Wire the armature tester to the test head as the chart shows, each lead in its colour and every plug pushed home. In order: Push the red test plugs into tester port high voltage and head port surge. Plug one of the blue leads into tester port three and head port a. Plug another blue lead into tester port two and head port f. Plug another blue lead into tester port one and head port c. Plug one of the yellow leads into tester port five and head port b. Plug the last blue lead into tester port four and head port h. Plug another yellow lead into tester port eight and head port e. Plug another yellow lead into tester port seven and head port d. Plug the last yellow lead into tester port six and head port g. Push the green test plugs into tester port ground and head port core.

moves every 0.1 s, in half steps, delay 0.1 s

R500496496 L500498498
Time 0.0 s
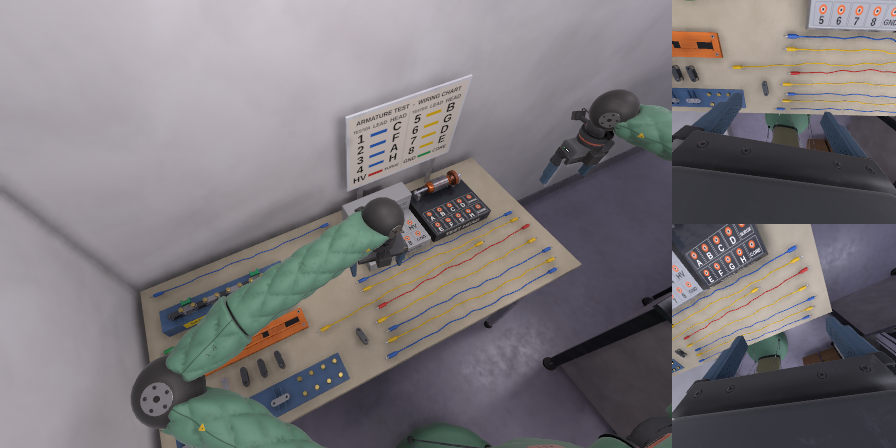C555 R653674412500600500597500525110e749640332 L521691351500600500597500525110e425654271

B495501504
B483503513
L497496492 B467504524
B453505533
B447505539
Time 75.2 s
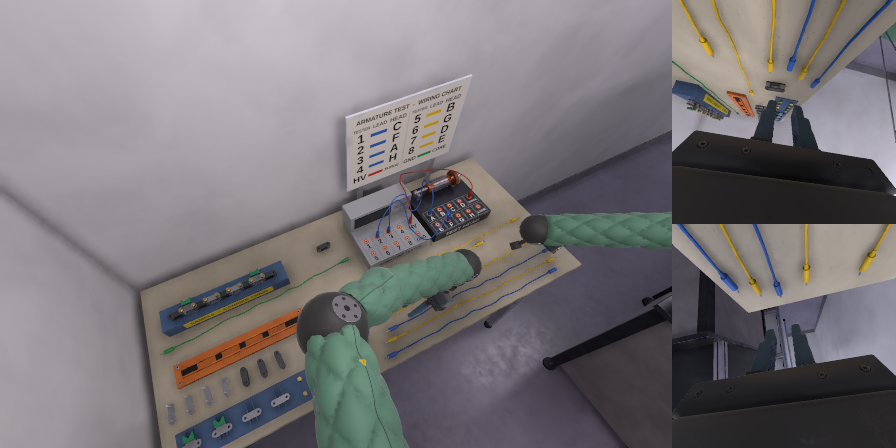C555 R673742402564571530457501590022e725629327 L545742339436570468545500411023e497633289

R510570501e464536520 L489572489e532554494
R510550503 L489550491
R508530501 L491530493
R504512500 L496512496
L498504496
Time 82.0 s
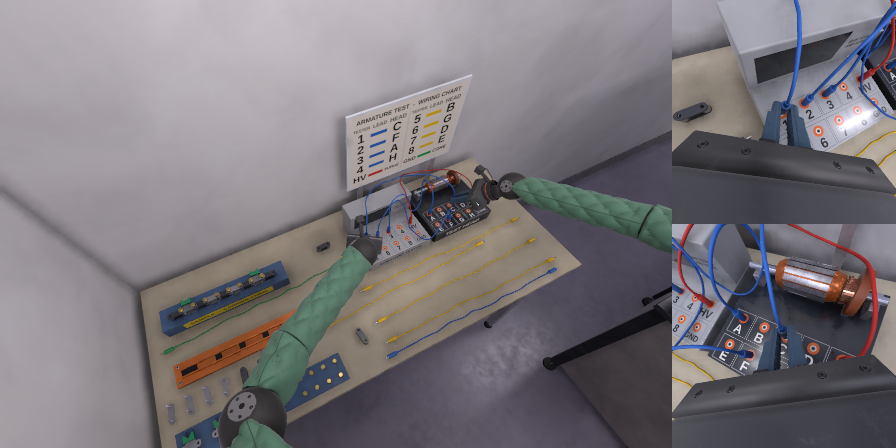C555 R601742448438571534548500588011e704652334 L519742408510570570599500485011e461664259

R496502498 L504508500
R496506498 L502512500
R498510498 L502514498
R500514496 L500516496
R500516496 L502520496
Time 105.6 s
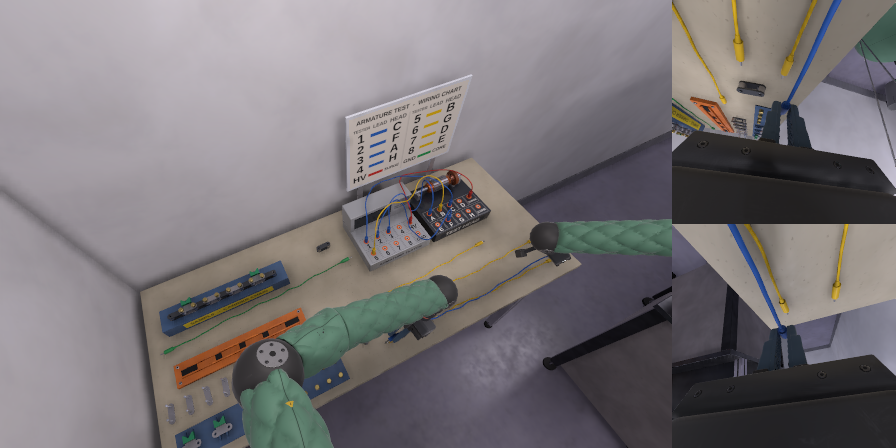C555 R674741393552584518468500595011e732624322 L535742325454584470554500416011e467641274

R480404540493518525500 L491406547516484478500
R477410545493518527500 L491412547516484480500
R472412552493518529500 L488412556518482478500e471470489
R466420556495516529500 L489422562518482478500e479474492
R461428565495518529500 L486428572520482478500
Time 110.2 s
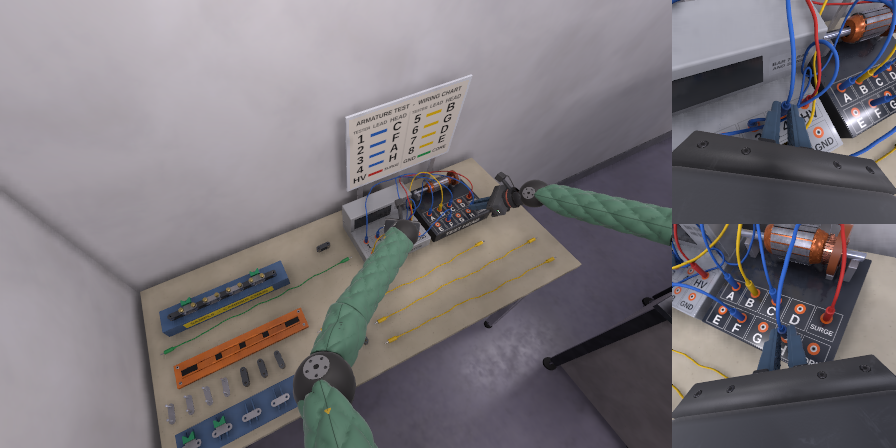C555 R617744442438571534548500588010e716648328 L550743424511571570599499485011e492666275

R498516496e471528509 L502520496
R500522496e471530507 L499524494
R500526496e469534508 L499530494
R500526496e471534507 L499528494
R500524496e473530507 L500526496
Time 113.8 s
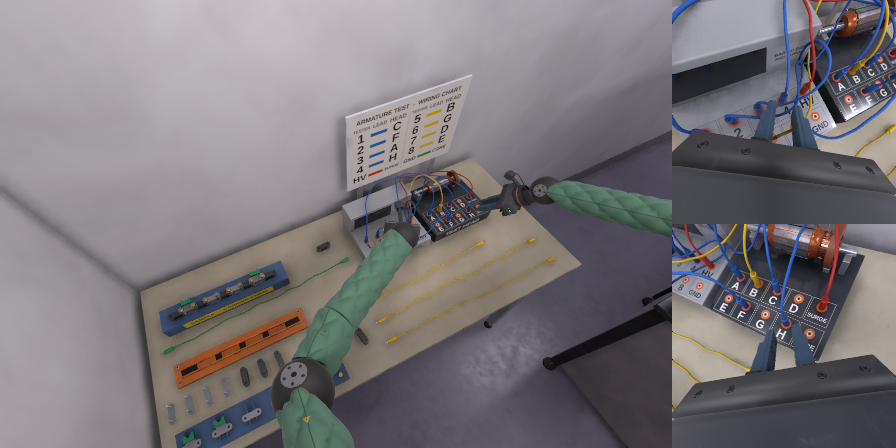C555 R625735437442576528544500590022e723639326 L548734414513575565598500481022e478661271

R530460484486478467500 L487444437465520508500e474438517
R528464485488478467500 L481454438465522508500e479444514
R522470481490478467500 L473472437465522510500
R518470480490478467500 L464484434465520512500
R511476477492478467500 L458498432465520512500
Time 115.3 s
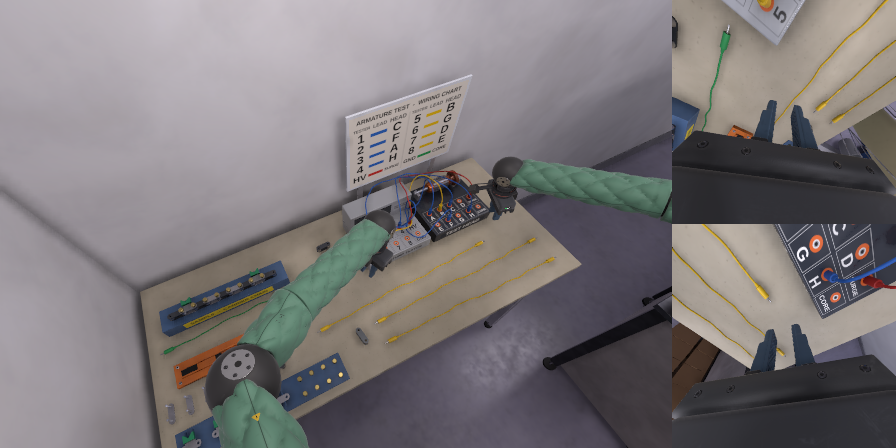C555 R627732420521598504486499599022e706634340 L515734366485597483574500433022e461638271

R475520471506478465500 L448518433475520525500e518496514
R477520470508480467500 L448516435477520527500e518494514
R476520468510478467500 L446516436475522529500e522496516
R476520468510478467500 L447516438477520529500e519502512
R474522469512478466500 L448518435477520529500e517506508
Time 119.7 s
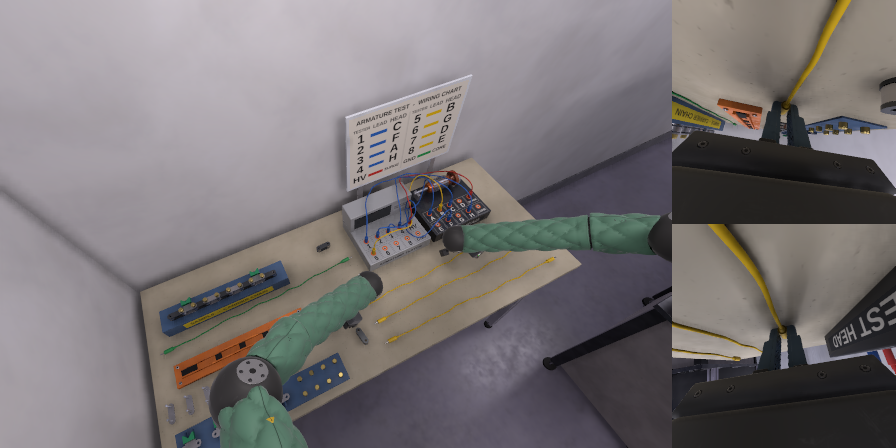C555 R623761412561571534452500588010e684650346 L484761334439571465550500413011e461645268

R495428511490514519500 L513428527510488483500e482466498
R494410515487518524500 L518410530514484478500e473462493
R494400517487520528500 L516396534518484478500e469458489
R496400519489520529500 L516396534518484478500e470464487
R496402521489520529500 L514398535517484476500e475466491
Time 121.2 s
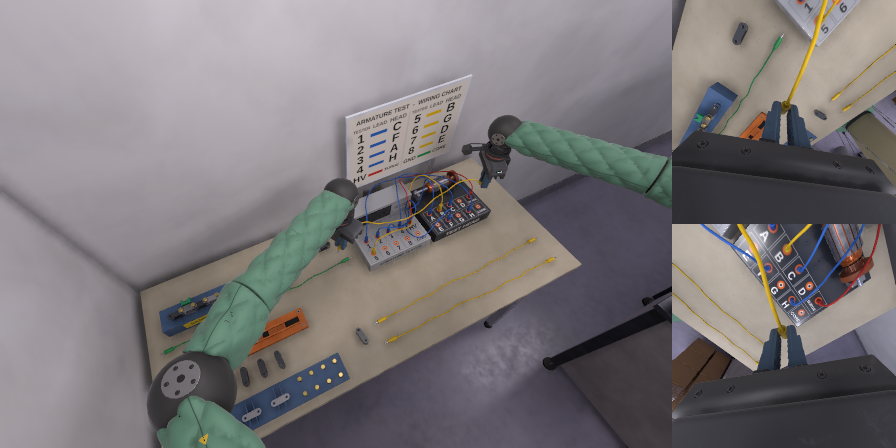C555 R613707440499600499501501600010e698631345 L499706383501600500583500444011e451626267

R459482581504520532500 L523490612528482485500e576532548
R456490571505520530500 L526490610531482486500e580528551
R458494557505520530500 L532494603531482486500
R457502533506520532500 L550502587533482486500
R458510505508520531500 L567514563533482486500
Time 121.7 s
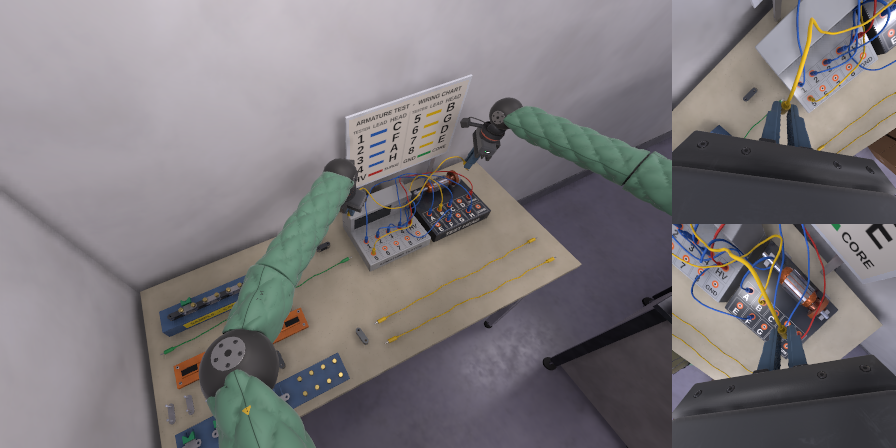C555 R603706458472596505518501598010e689636348 L507705411512596526591500458011e465631275

R459518472510520531500e511532487 L588522534533482488500e548546517
R462524450509520529500 L600530511531482490500e537544508
R462530430509520529500 L602532495529484491500e533546506
R461536418509520529500 L602536491527484491500e537552504
R460540414511518529500 L602536491527484493500e543554507
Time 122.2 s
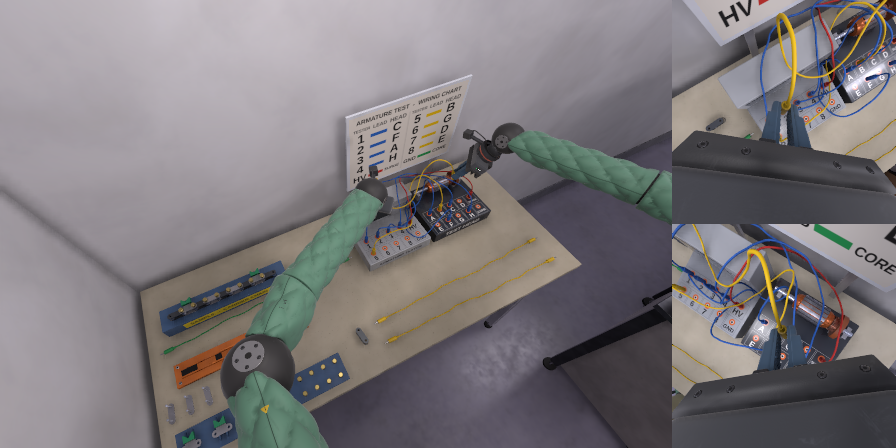C555 R593713446450584520536500593010e703641340 L531713416515584552596500473011e468640274

R463540418511518529500 L602536491527486493500e551558510
R467548423511516525500 L595544489526486495500e557564506
R476558432510514521500 L583552487524488495500
R486574447 L559570483516492496500
R498580466503504506500 L534582480508496499500e554566496
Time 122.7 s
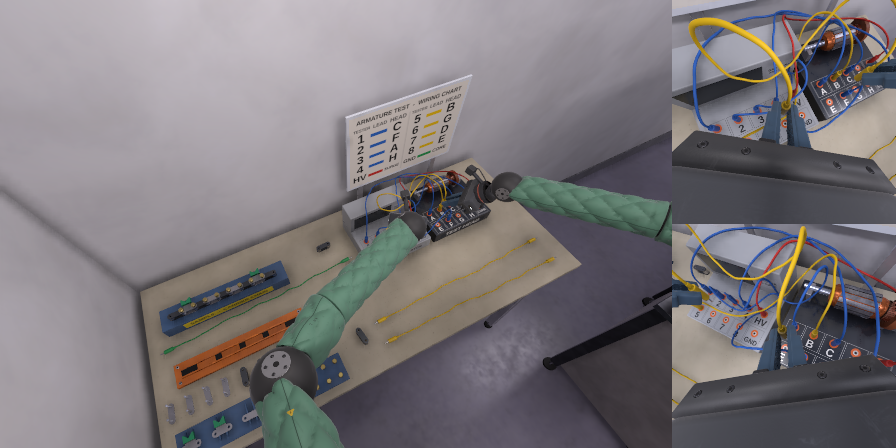C555 R586728428438571534548500588010e711647332 L554726413512571569599500484011e477656273

R502572480 L514580482e546552497
R502558486 L505564487e540538499
R503532494 L501540492e535522504
R502518496 L501520494
R500502496
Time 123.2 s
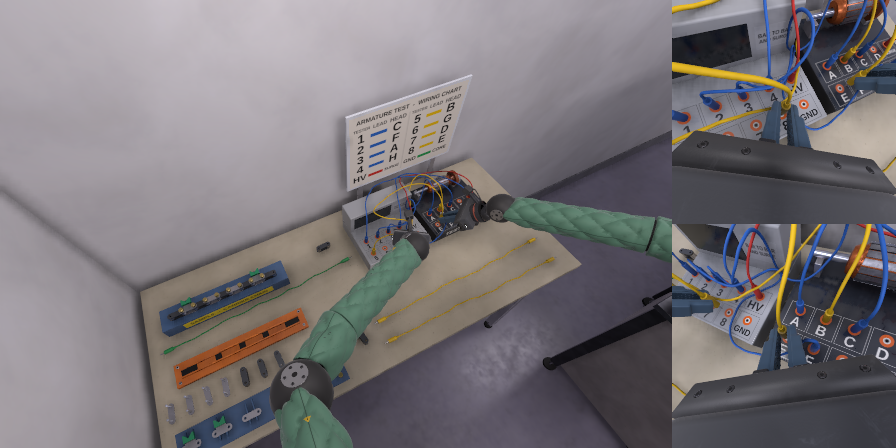C555 R586742426438570534548500587010e710652331 L556741411511571570599500485011e482665271

hold
hold
hold
hold
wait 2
R497496494
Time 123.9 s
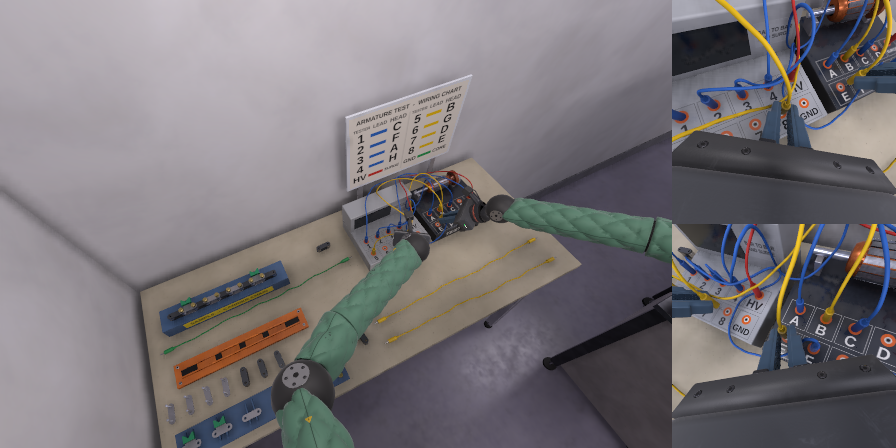C555 R586742426438571534548500587010e710653331 L556741411511571570599500485011e482665271

hold
hold
hold
R498498498 L500502498
R498504500 L502508500
R498508500 L502512500
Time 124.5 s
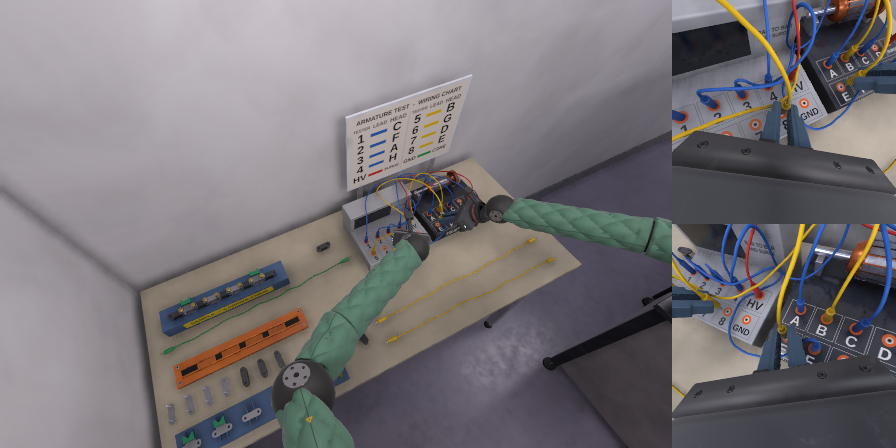C555 R586742426438571534548500588010e709653331 L556743411511571570599500485011e483665271

R500510498 L500514498
R500514496 L500518496
R499518494 L500520496
R500522496 L500522496
R500528496 L500528496500500500500
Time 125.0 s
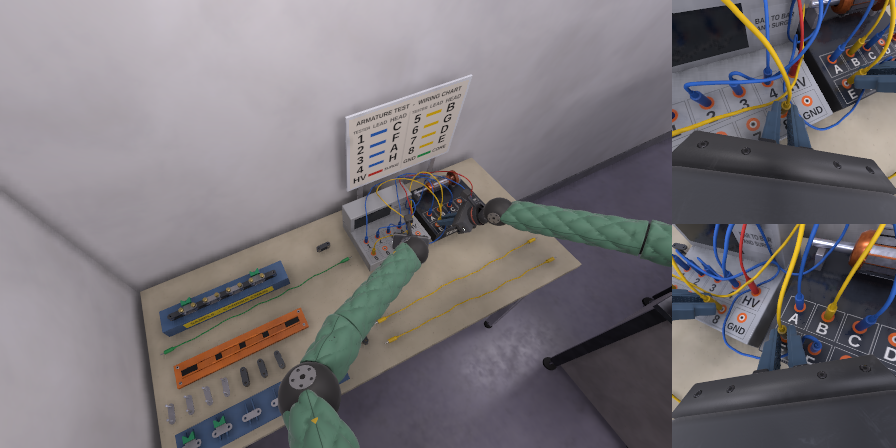C555 R586746426438570535548500587010e708655331 L556747412511570570599500485011e485668271

R500528496 L500530496
R500530496 L500528498
R500524496 L500526496
R500522496 L500524496
R500508496 L500510496e513492513
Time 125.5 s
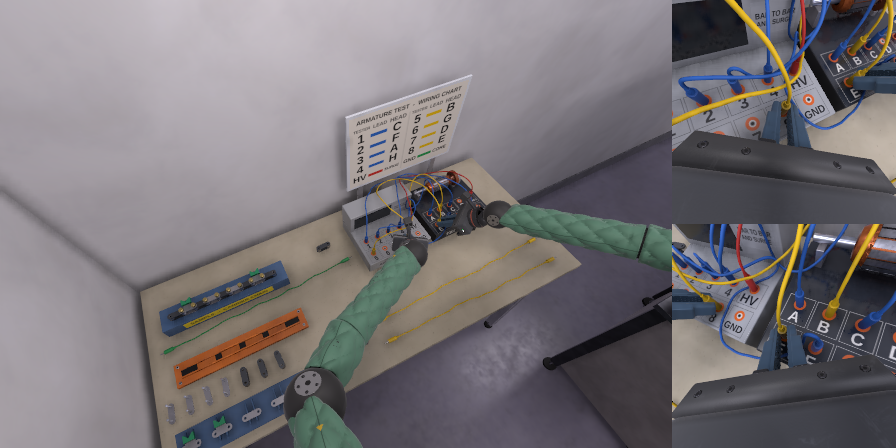C555 R586748426437569535549500587010e706657330 L556748412511569572599500485011e487670270

R500494496 L500496496e506484513
R500490496 L500492496
hold
hold
R500490496502500500512 L500492496502500500512
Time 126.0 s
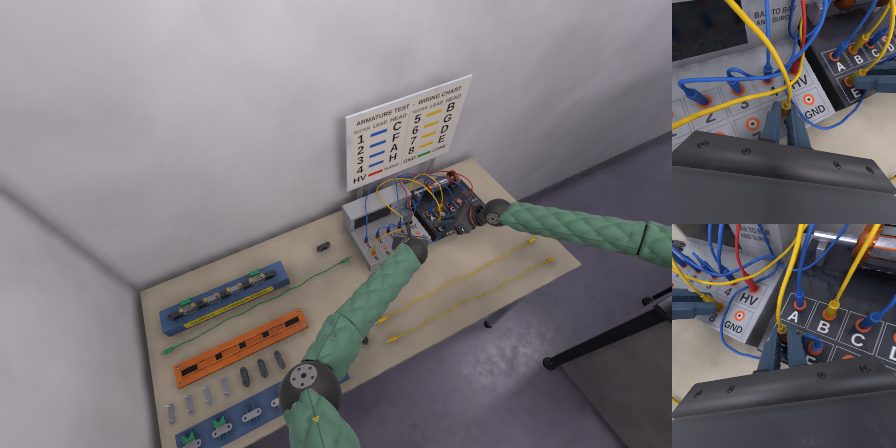C555 R586748426438571534548501588010e707656331 L556748412511571570599500484011e485668271

hold
hold
hold
hold
hold
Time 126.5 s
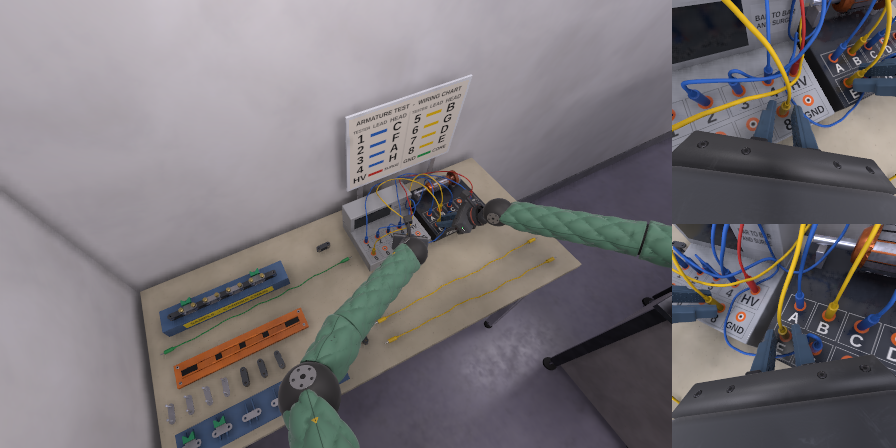C555 R586747426438570534548500588022e708656331 L556747412511570570599500484023e485668271

R500498496
hold
hold
R509482491 L498484486
R519466486500500498500e508484503 L497470474498500500500
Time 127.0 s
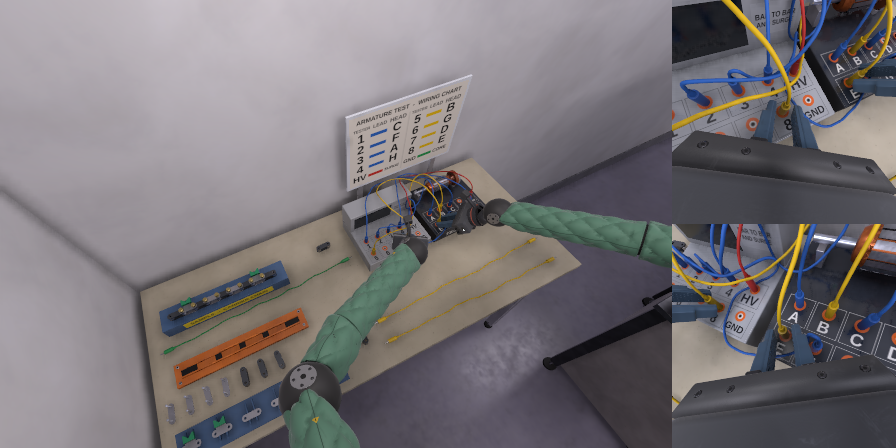C555 R586746426438570534548500588022e708655330 L556747411511570570599500484023e484668270

R534446478497498494500e524466499 L493450458494502501500
R541434471495492491500e528458499 L494438448488506501500
R545432471492486481500 L492436447480514504500
R541440473489482473500 L494446450471518507500
R540452477486480469500 L491454459467520508500
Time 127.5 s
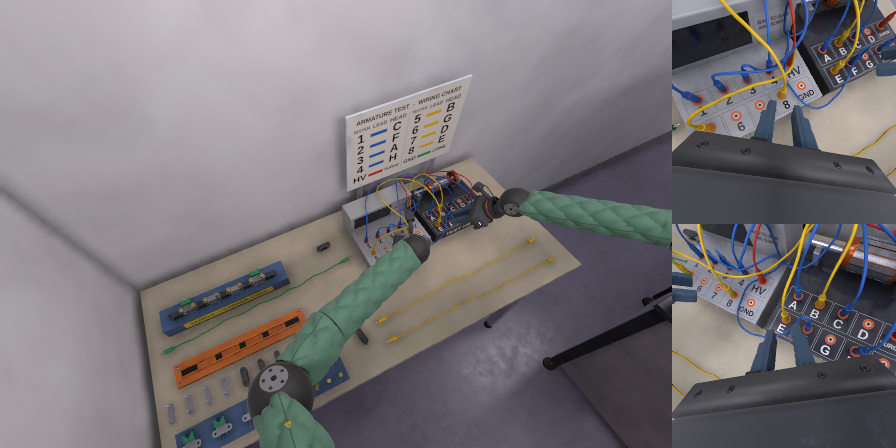C555 R596732420445579525541499591022e718642329 L554734400514579560597500477023e471656270

R542458479486478465500 L493460458465522508500
R544468481488476465500 L491468457465522510500
R548478482490478465500 L491474455465522512500
R551488484490478465500 L491482453465520514500e523464526
R553494486492478465500 L490490451467520514500e529472527
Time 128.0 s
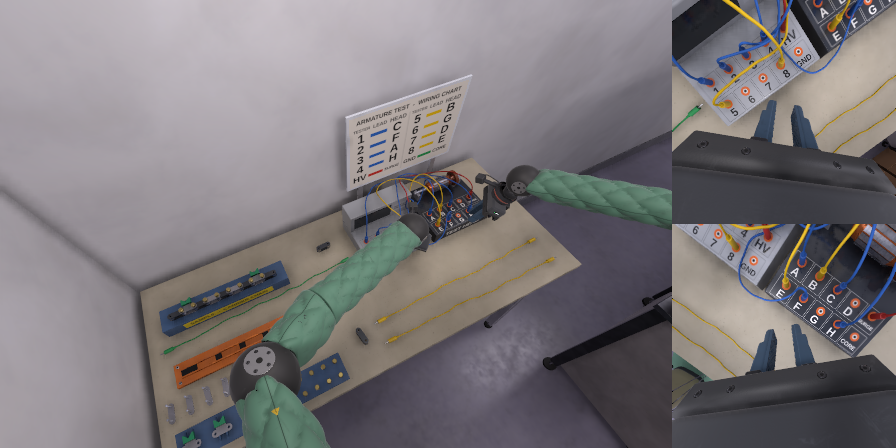C555 R609726416468594508522500597022e718635331 L552727389513594530591500460023e469642274

R553502488494478464500 L488496451468522516500
R557510490496478464500 L484504449468522516500
R557514492496478464500 L484508449470520518500
R559518491498480466500 L484514449472520519500
R559518491500480464500 L486516447470520521500
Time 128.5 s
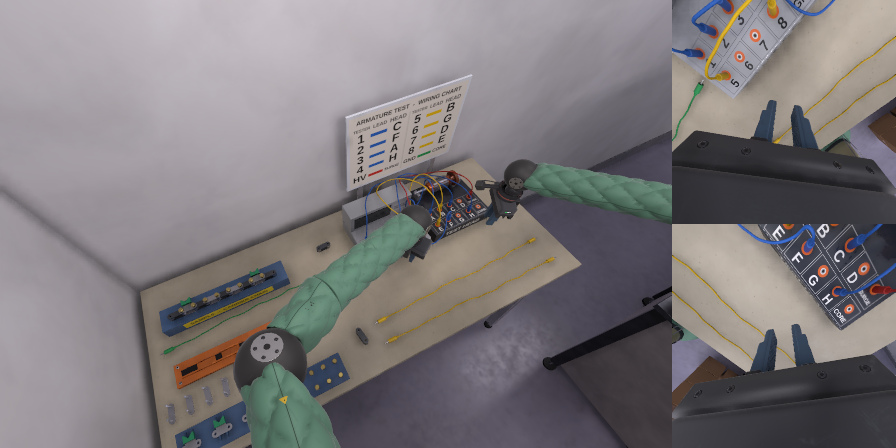C555 R623729414498600500503500600022e716634333 L548729377501600502582500443023e473637278

R559516491502480464500 L484516449472520521500
R559516491502478464500 L484518447472520521500
R559516491504478465500 L484518447472520523500e553502526
R559516491504478465500 L484518449475520525500e555500526
R559516491506478465500 L484516451477520525500e555504524
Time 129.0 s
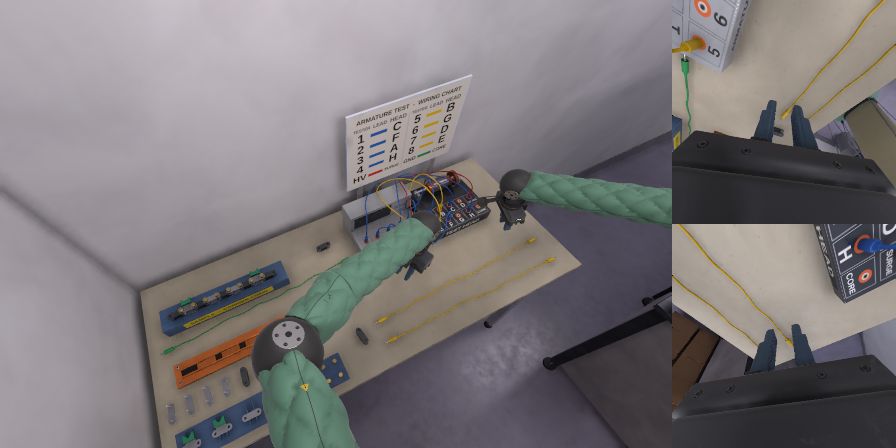C555 R639734413528596504484500599022e715634334 L544734365480596480571500429023e480635282

R558516493508478465500 L484518449477520525500e555510522
R557518492510480467500 L484518449477520527500
R557516492510480467500 L486518449479520529500
R557516492512478466500e489510505 L486520449479520529500
R558526493513478468500 L484526449479520529500
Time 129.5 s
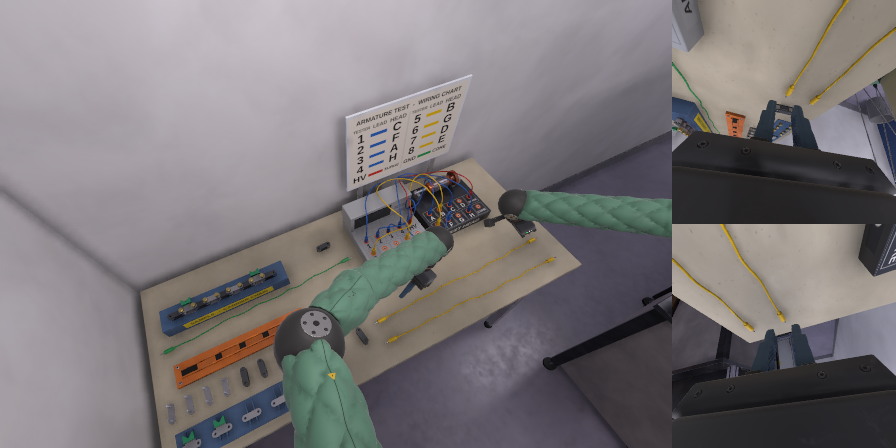C555 R654740411553582520465500594022e716635333 L540740352454583468557500417023e489636286

R558536495513480470500 L480536450483520528500
R548548499509486477500 L481550460488514521500
R536554500506490485500 L481556470491510513500e542544501
R520544502 L486546481e534536500
R508528501 L491528491
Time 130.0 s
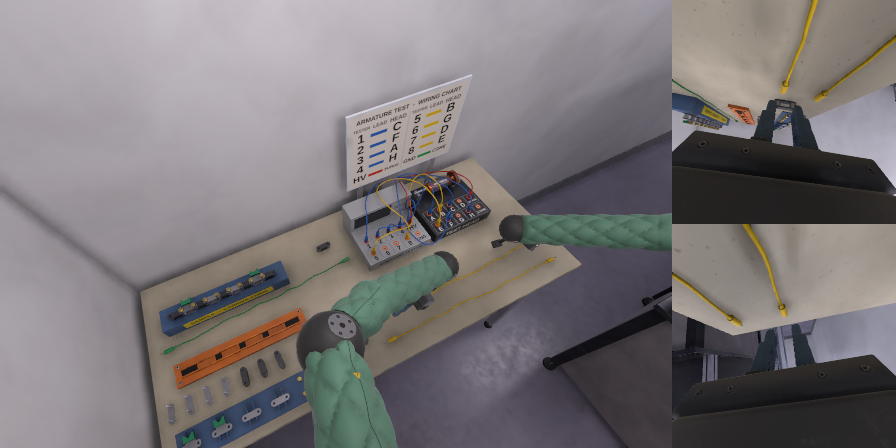C555 R665752411563571532454501589022e715639332 L536753344437570466547499412023e496642286

R502510500502500500500 L496512496
R500500496 L498502496
hold
hold
R506506503 L491506493
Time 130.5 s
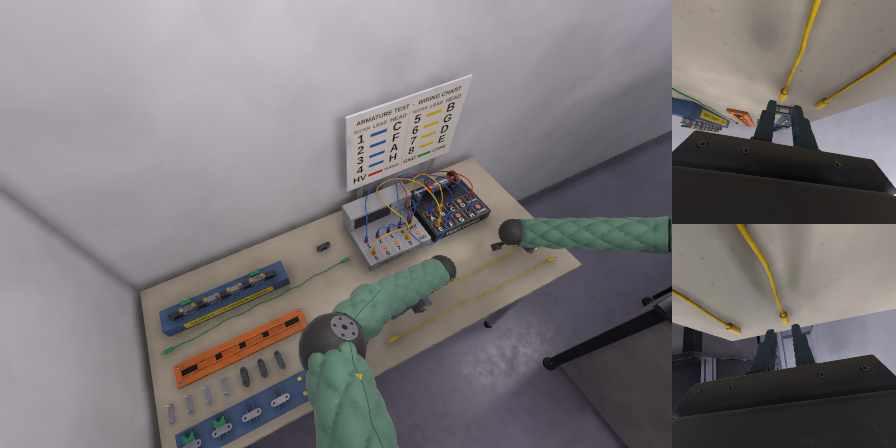C555 R666754412563570532454500589022e714640333 L535754343438571467547499412023e496643286

R515518508 L483518488
R519524510 L474526487502500502500
R519524510500500502500 L476526487
R517520506 L481520488
R512516503 L487514489
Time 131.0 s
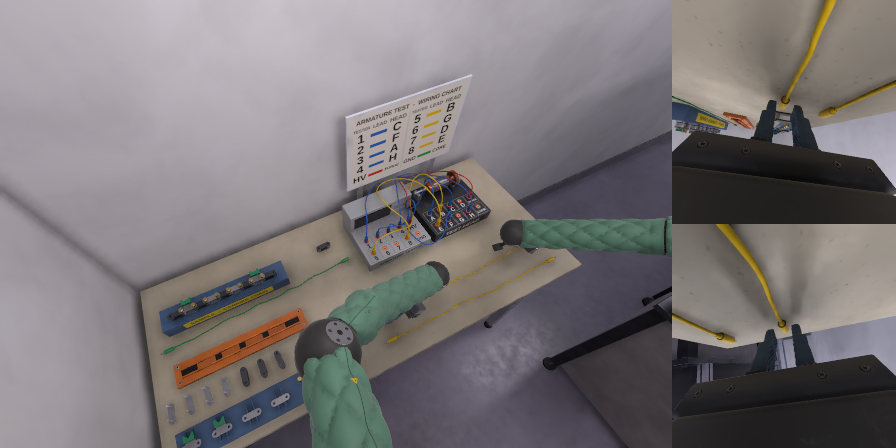C555 R670760414563571532454500589022e713642332 L530761341437570467547500412023e494647284

R506508499 L493508493
R502504500 L495504494
hold
hold
hold
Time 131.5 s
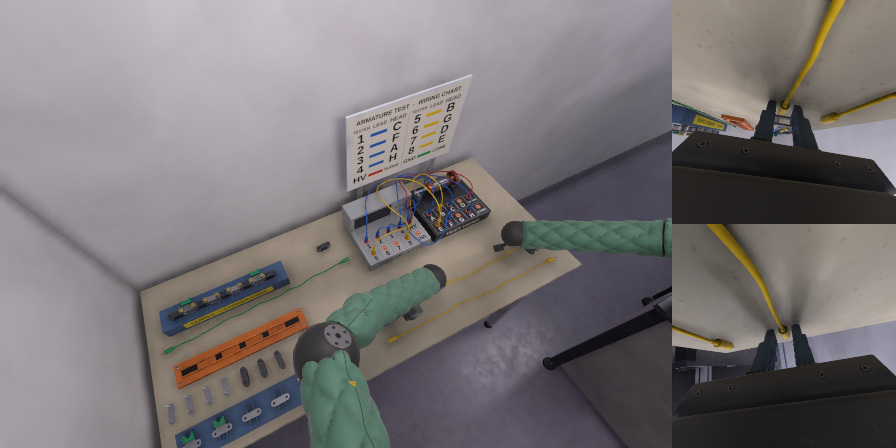C555 R671762415563571532454500589023e713643332 L529762340437571467547501412023e493648283

R500498498500500500477 L500500496500498500478
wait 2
R500498498
hold
L498500498
hold
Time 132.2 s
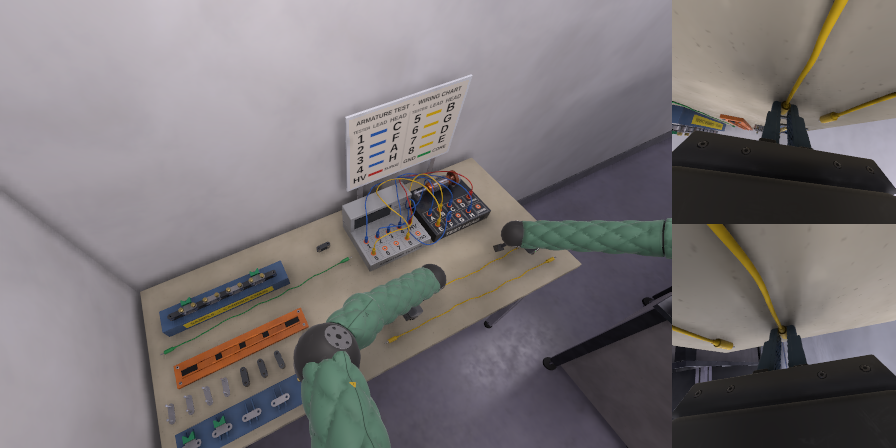C555 R671762415563571532454500589010e713643332 L529762340437570466548500412011e493648283

L498500498
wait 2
R494480503499502506500 L499480506503498494500
R489458507495508513500 L498458514507494489500e484478502
R483428514490514519500 L497428523512488483500e464460500
R480408516489516523500 L497408528515484476500e451450497
R478396521489518527500 L493398531517482474500e443450490
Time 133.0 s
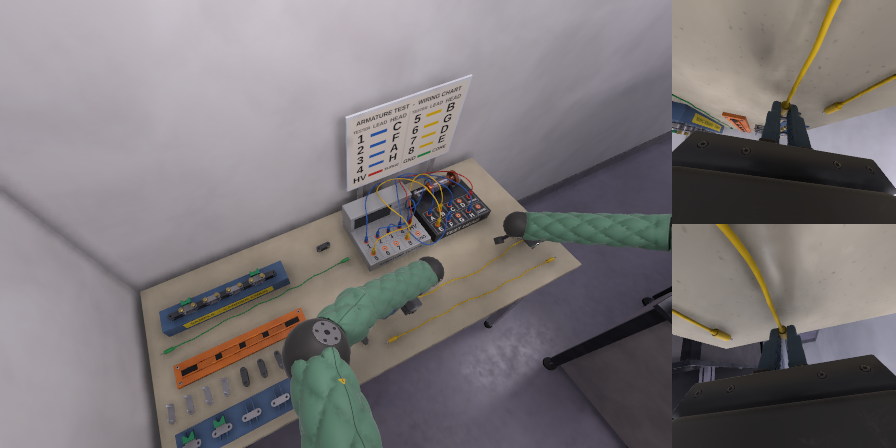C555 R669753418557578525460500592010e717637332 L529752345446578468552501415011e483639283

R480400520489520529500 L491398529517482474500e446456488
R481400524489520529500 L492396533517482476500e450458486
R481400526491520529500 L490398537519480476500e454462485
R477408531491518531500 L491408541521480475500e460472484
R474414535493520531500 L486410552523480475500
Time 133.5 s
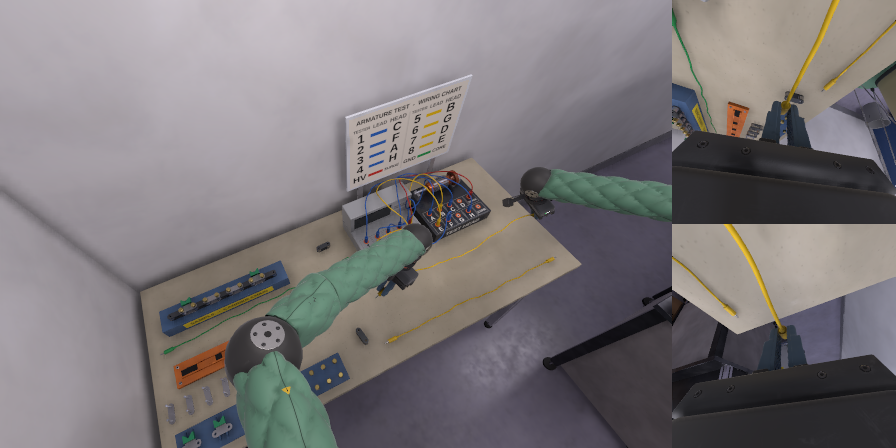C555 R663728424538592509477500597010e722627330 L527727354470592475566501425011e466625277

R467424542495520531500 L485422560523482475500
R461434547495520531500 L482436568524482477500
R456444555496520533500e457508531 L481448579526480477500e498504496
R450454560498520532500e448512536 L478458589528480479500e506508501
R445464569500520532500 L477468599530480479500e517516508
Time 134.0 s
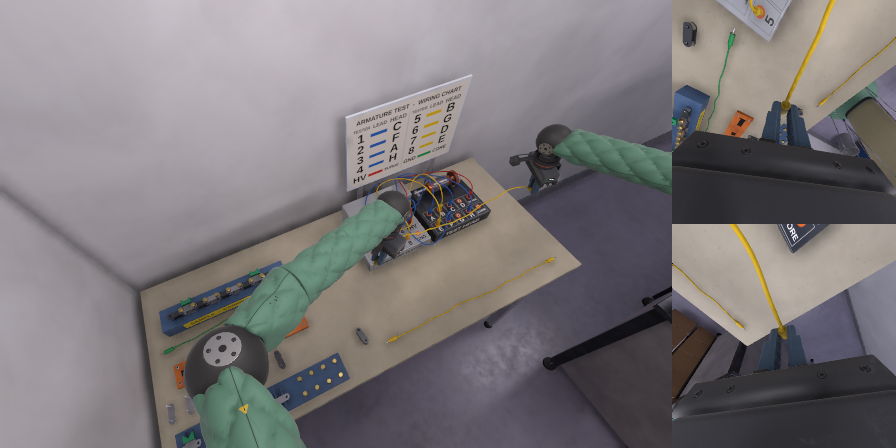C555 R654711437511599500495501600010e717626334 L523710372494599492578500438011e459622273

R442472573502520532500 L475478603530480481500
R438480575504520532500 L474484606528480483500
R435484580504520532500 L474490608530482484500
R435488580506520532500 L477492603530482484500e553534528
R436490576506520532500 L481494599533480486500e556530530
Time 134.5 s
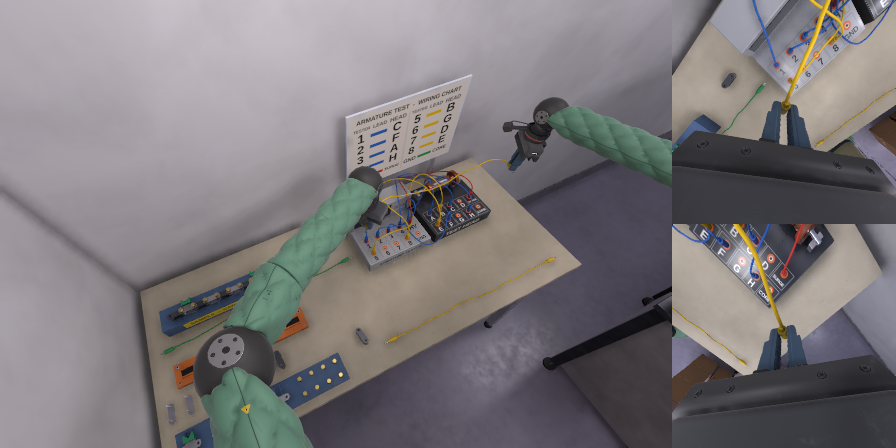C555 R638706458482598501512501599010e701632343 L517706401510598517588500452011e463628275

R442494559508520531500 L499500577533480486500e547534521
R448502538510520531500 L520510548535480488500
R462516506512520531500 L543524509533480488500
R471530475512520531500 L564532479531482490500
R484540445512520531500e546536465 L578540457529484491500
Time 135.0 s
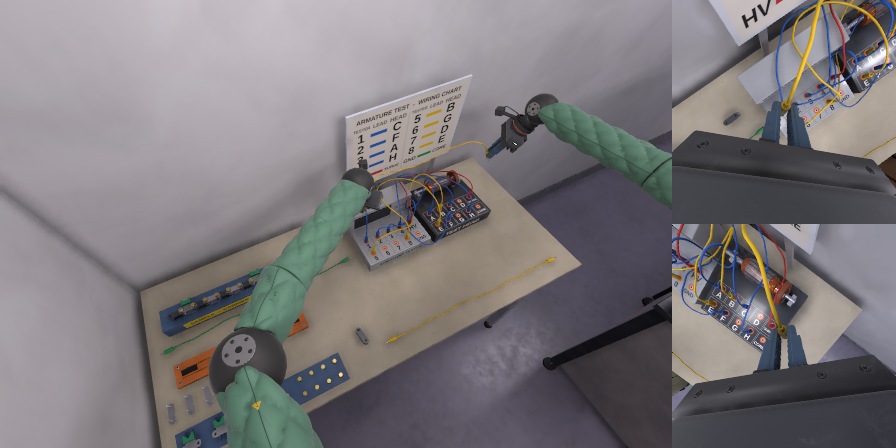C555 R625708469457589514530500595010e700639342 L521709415515588545595500469011e462635273

R492546426511518529500 L581538451527486493500
R495552418511518529500 L581544447525486493500
R489558419511518527500 L577548449526486495500
R479568442510514521500 L560564461520488496500e533584486
R468576469508508513500 L541578475514492496500e543580493
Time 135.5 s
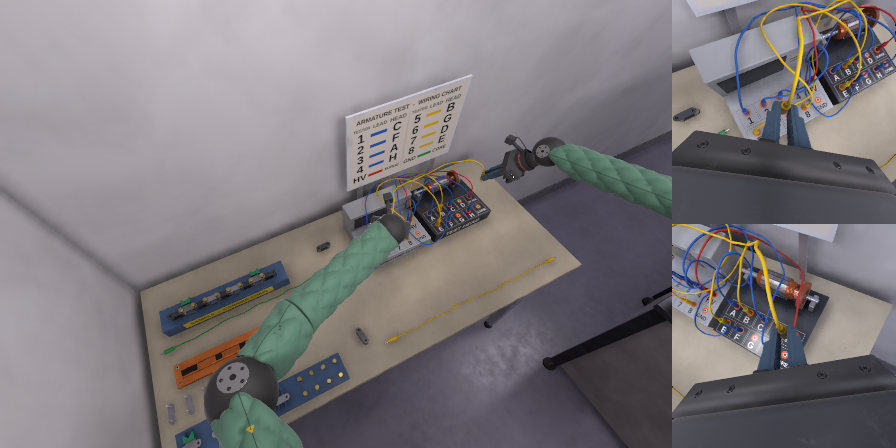C555 R622722451440574531545500589010e717643329 L541721402512574566598500481011e461651266

R457582495503504508500 L521590492508496497500e550570500
R459572513 L507586505e553554506
R465550514 L502558516e552530518
R475528509 L504530520
R486510504 L504508516
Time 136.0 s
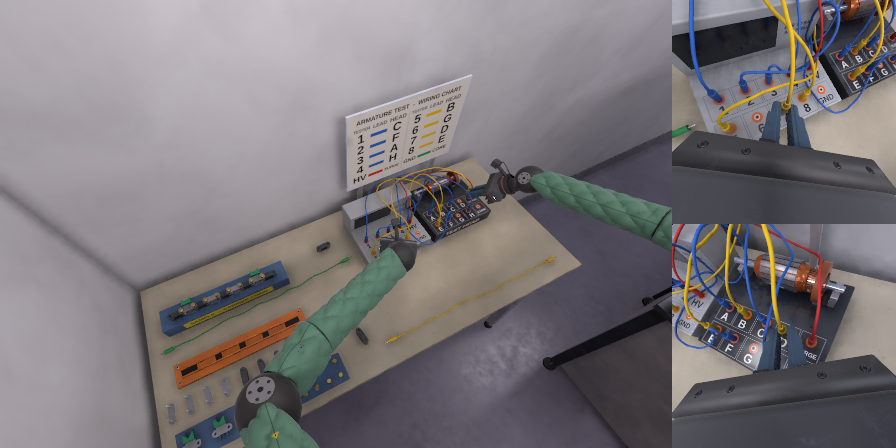C555 R613740453438571533548501588010e708655331 L545741404512571570599499484011e470662265

R490502499 L505500509
R494500497 L500500502
R496498498
hold
hold
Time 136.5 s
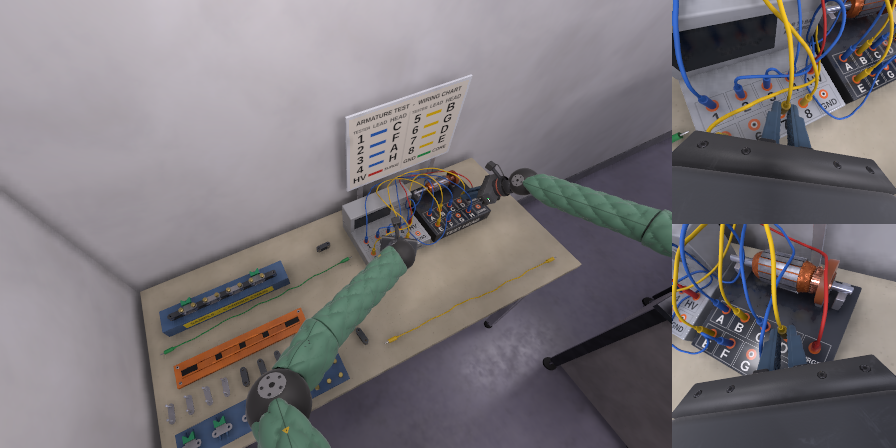C555 R611742453438571534548500588010e706656332 L546742406512570570599500484011e472663266

hold
hold
R502494496 L502494496
R504494496 L502494496
hold
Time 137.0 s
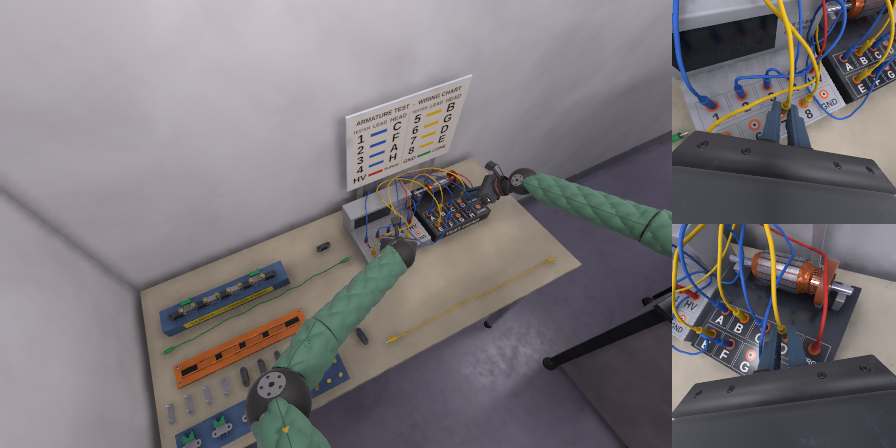C555 R611742453438571534548500588010e706656332 L546742406512571570599500484011e472663267

R500494498
hold
hold
hold
R498498498 L500502498
R498502498 L500506500
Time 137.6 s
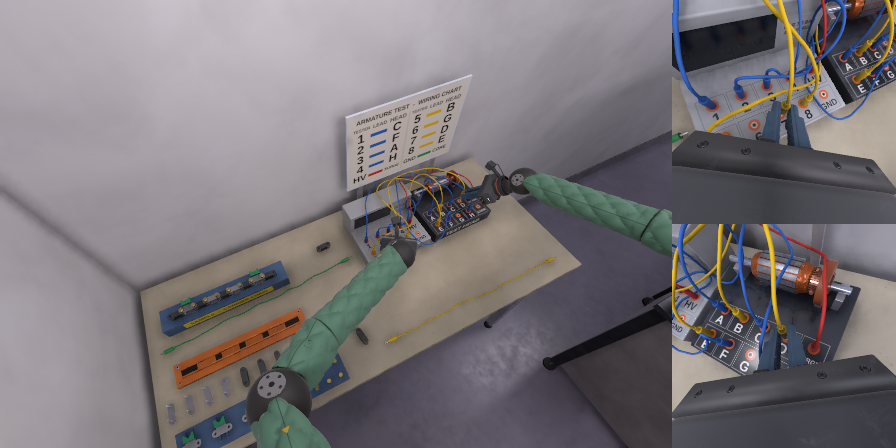C555 R611742453438571534548500588010e706656332 L546742406512571570599500484011e472663267

R498506498 L500512500
R500508498 L500514498
R498512496 L500518496
R498518496 L502520496
R500524496 L502528496
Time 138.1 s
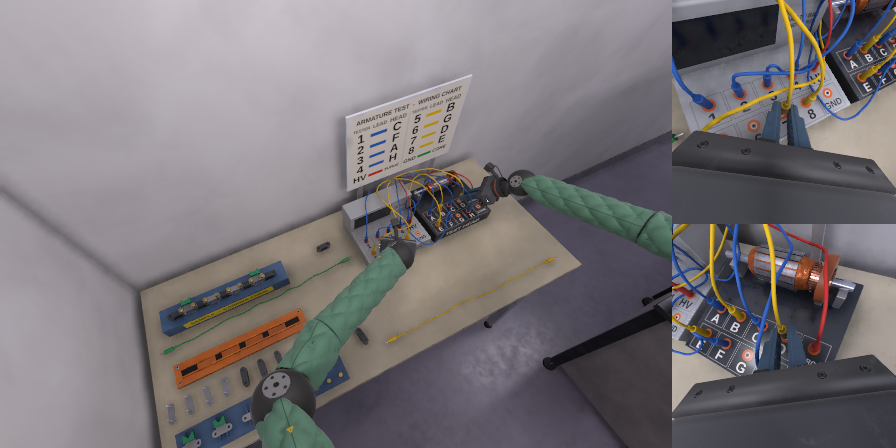C555 R611745454438570534548500588010e704658331 L546745407512570570599500484011e474665266

R500528496 L502530496
R500524496 L502528496
R500524496 L502526496e530506515
L502526498e528500517
R500520496 L502524498
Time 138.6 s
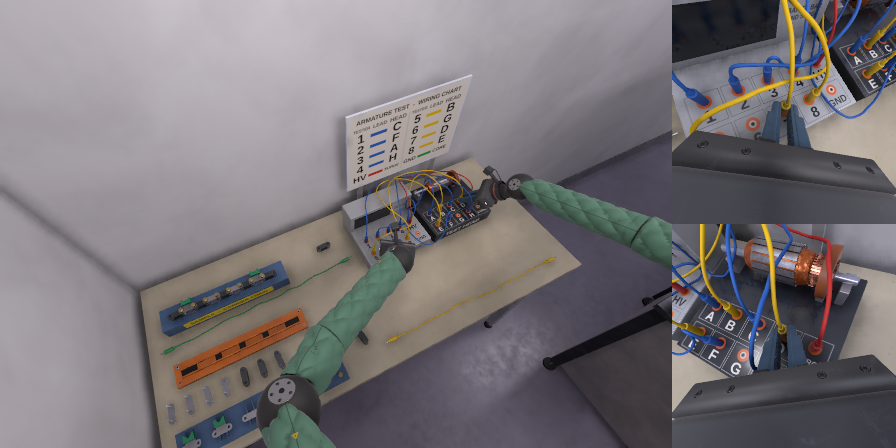C555 R611747454437569535548500588010e701662331 L546748407512569572599500484011e476667266

R500506496 L500510496
R500492496 L502496496
R500490496 L502492496
L502492496498500500500
hold
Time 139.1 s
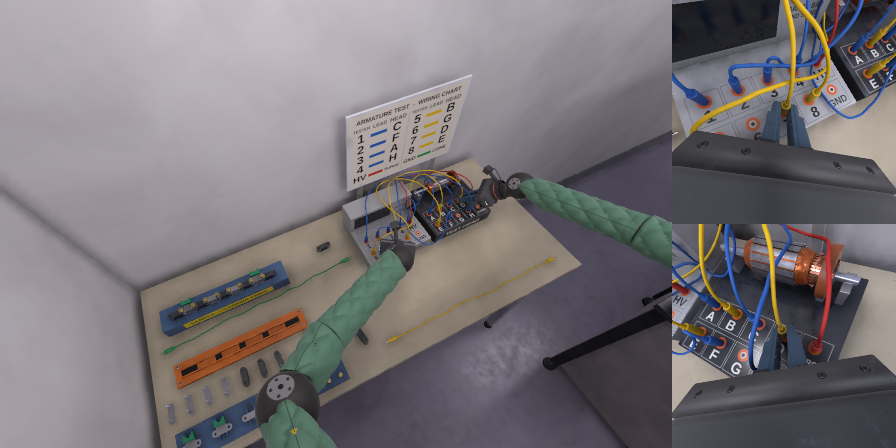C555 R611747454437571533548501588010e703660331 L546748407511571570599500484011e475666267

hold
R500490496502500500512 L502492496502500500512
hold
hold
hold
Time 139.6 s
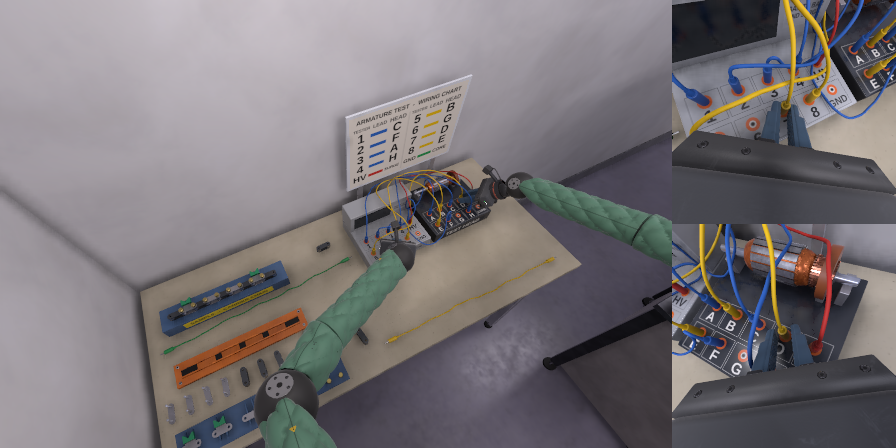C555 R611747454438570534548500588022e704659331 L546747407511570570599500484023e475666266

R500496496
hold
hold
hold
hold
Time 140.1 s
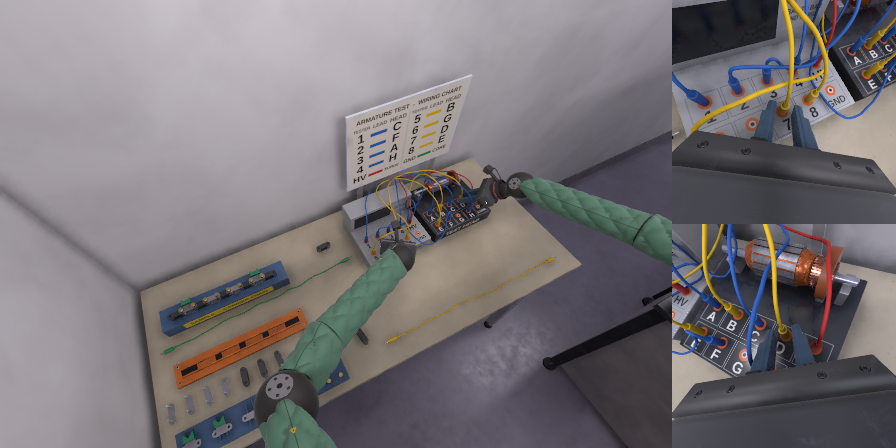C555 R611747454438570534548500588022e703660331 L546747407511570570599500484023e475666266

R509482491e491498507 L498484486
R521466486500500498500 L497468474498500500500
R536444480499498494500 L493448458494504501500e470468499
R543432473495494491500 L492438447488508501500e458448503
R547430473492488483500 L490438445480514504500e461426514
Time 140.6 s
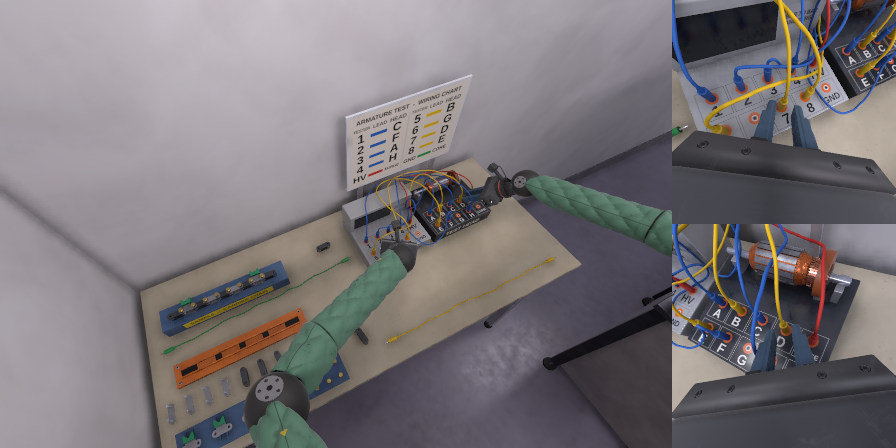C555 R616740451439572533547499588022e712650330 L545740401512572568599500483023e466660264

R547436473487482473500 L492444449470518505500e477416527
R545446473486478467500 L493448453467520508500e489414531
R545458471486478465500 L493458453465522508500
R542470465488478467500 L494470450465522510500
R544478459488480467500 L496476448465522512500
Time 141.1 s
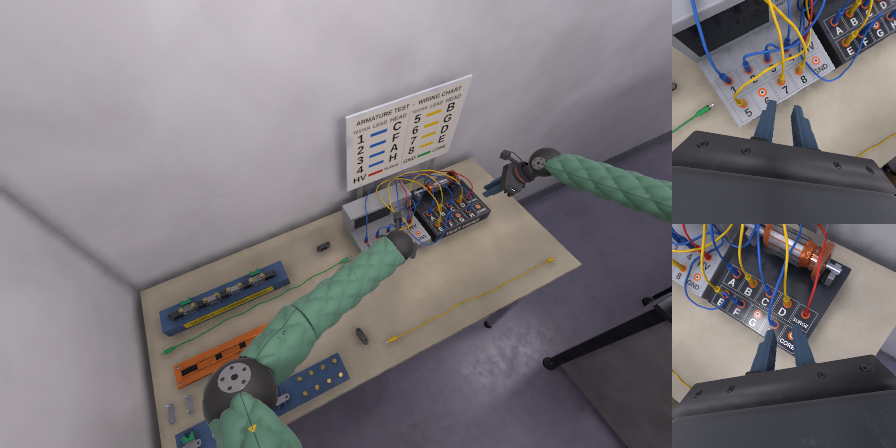C555 R628727444455588516532500595022e717638331 L543728389516588545594500467023e459640268

R545490453490480465500 L500486444465522514500
R545498449492478465500 L501492441468522516500
R542508447494478464500 L501502441468522516500
R542512447494478464500 L501508441468522518500e537486528
R542516447496480464500 L503514441470522518500
